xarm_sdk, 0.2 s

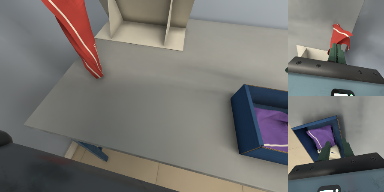R 513 -266 147, 1 1 -100, 100 0 1, 35. L 541 276 271, 0 -1 -100, -1 100 -1, 2. Base. Head 14 55. Camera 229 17 362, 56 14 -82, 24 -97 0
right.set_servo_cartesian([512.8, -265.5, 147.3, 179.4, -0.6, 89.9])
right.set_gripper_position(273)
left.set_servo_cartesian([541.2, 276.5, 271.5, -179.4, -0.1, -179.5])
left.set_gripper_position(14)
base.move(0.0, 0.0, 0.0)
head.move(14.1, 55.1)

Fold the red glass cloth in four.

right.set_servo_cartesian([511.2, -270.2, 146.7, 179.5, -0.4, 89.9])
left.set_servo_cartesian([541.2, 277.9, 274.2, -179.5, -0.2, -179.5])
base.move(0.0, -0.1, 0.0)
